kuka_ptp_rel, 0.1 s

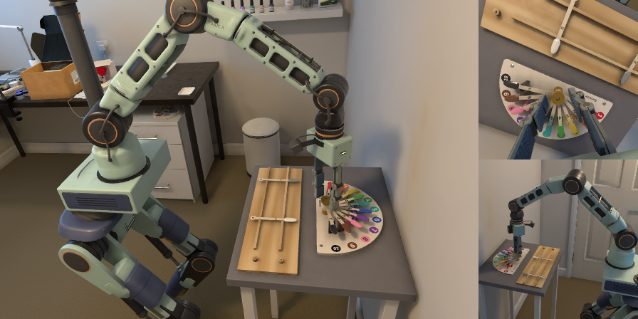R joints -11 42 -20 86 16 55 128, 592 -21 65, 0 0 -100, -62 78 0, 45. Torso joints 294. Base. Camera 549 -745 648, -20 82 -54, 98 17 -10

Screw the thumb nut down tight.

PTP_REL {A1 0.00, A2 -0.44, A3 -0.02, A4 -0.17, A5 -0.23, A6 0.57, A7 -0.35}
